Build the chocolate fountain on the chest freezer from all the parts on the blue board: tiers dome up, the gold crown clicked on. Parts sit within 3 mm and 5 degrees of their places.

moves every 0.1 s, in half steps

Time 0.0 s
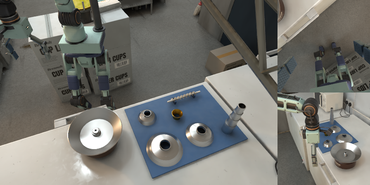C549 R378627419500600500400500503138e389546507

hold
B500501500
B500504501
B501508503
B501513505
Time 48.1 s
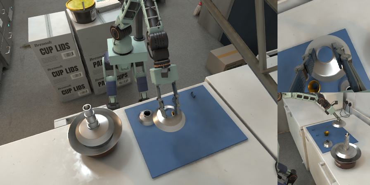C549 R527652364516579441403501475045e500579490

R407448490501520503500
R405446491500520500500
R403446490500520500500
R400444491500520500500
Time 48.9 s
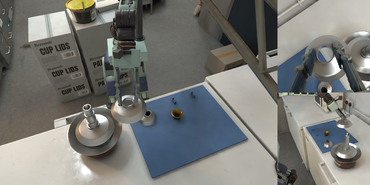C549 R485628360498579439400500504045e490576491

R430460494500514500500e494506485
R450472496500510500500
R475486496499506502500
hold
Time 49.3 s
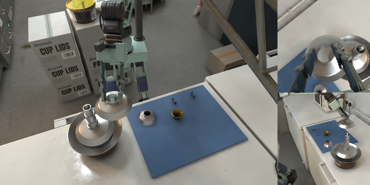C549 R474622359493579439401500512045e489577488

hold
hold
R477498504
R453498506
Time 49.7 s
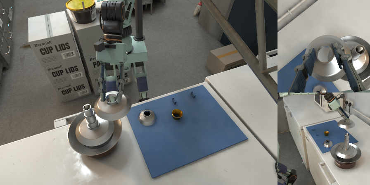C549 R472622359492579439401499512045e488577488

R433500509
R422500510
R415500510
R416504511
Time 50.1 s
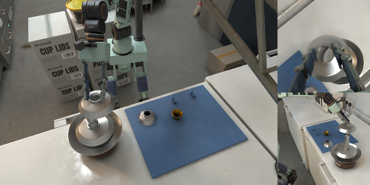C549 R456622361493579439401500512045e482576488

R439530508
R466556504
R487572502
R497574501
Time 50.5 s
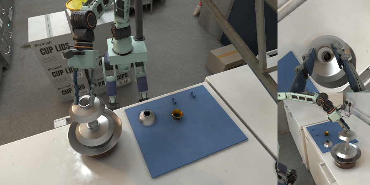C549 R447633362493579439401500512045e479575488

R500564500
R502548501
R501528503
hold
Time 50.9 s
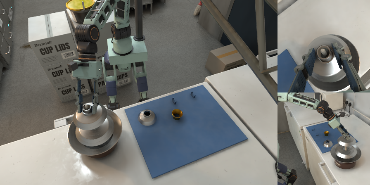C549 R447644362493579439401500512045e479576487

hold
R500498500
hold
R500504500
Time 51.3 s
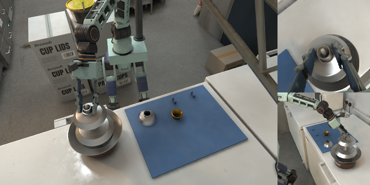C549 R447644362493579439401500512045e479576487

R500508500
R500514500
R500518500
R500526500
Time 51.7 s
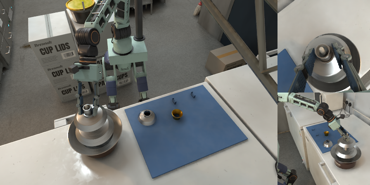C549 R447647362493579439401500512045e479576487

R500534500e507504492
R500540500e507506492
R500540500
R499528502
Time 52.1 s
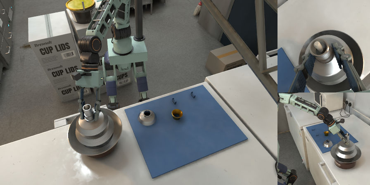C549 R446656362493579439401500512045e480577485

R502514501
hold
hold
hold
R500500500500500500528
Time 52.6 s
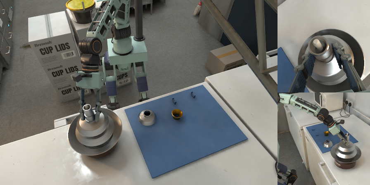C549 R447657362493579439401500512045e480577484

hold
hold
hold
hold
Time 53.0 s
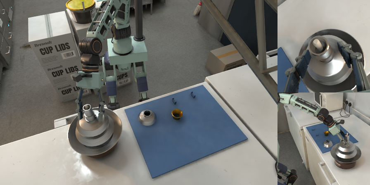C549 R447657362493579439401500512073e480577484

hold
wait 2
R502492522
R505484546
R512476570
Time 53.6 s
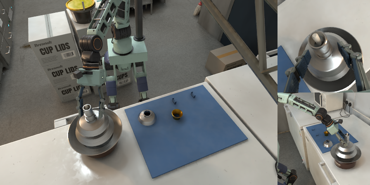C549 R447655366492579439401500512073e479575489

R523476579500498500500
R546488566503492499500
R571504546507486499500
R587520516509482500500
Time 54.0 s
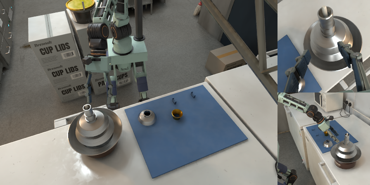C549 R456652380496579439400500506073e477569505

R593528501509482500500
R595534506509480500500
R589532521506480501500
R584530539506482501500
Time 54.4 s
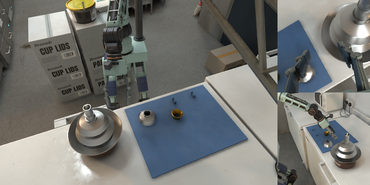C549 R476659383504583444400499492073e480570504

R580528553507484499500
R573528563505484498500
R567528566505484498500
R563538564507482499500
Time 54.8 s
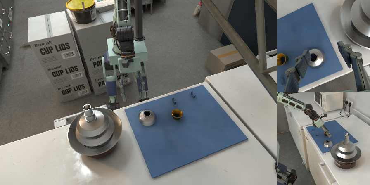C549 R493665396510585448402499480073e478568511

R562552554507482499500
R550568534504490500500
R538578514e542510468
R524568497
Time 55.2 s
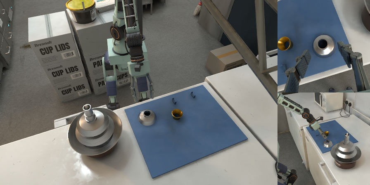C549 R504680404514586452404500472073e482569509

R510548490
R499526493
hold
hold
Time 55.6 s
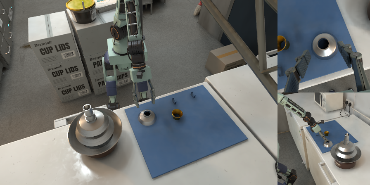C549 R505687402514587452404500472073e485570504

hold
R506516481500500500494
R510530465500500500491
R511538463
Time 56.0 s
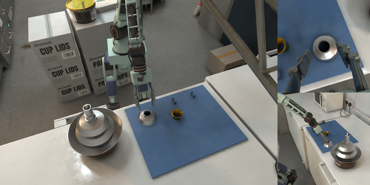C549 R506690398514587452404500472064e487572499

R508532473
R506530481
R505528487
R504518493
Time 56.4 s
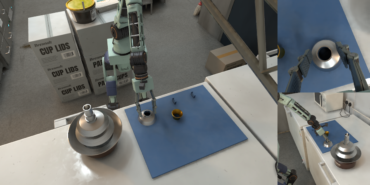C549 R508697394514587452404500472064e489576491

hold
hold
hold
R497500501500500500462
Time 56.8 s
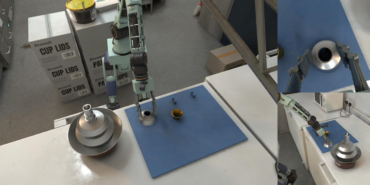C549 R508698393514587452404500472064e489576490

hold
R500500500
hold
hold
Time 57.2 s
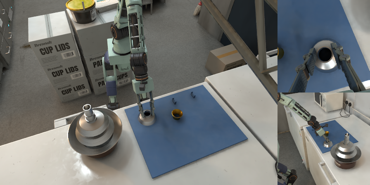C549 R508698393514587452404500472040e489576490

hold
hold
hold
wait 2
R500474500
